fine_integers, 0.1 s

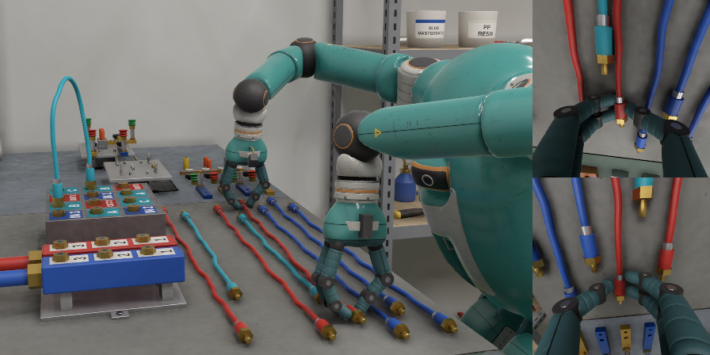R 465 -270 18, 7 -14 -99, 99 11 5, 13, tips 0 -18 145, 12 12 146, -12 13 147. L 394 358 14, 6 15 -99, -99 -12 -8, 9, tips 0 12 141, 12 -14 144, -12 -13 144. Base. Camera 661 1282 395, -15 -97 -20, -99 16 0
46541,-26982,1797,20012,22343,-859,1327,0,-1768,14521,1151,1249,14639,-1152,1288,14664,39374,35821,1444,-22369,19795,880,852,0,1183,14135,1152,-1443,14350,-1151,-1316,14448,0,0,0

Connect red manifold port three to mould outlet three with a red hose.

46644,-26991,1416,20005,22304,-828,1016,0,-1518,14415,1151,877,14633,-1152,1046,14567,39172,35873,849,-22395,19889,1076,0,0,-1128,12732,1151,816,13434,-1152,955,13361,-5,-7,0
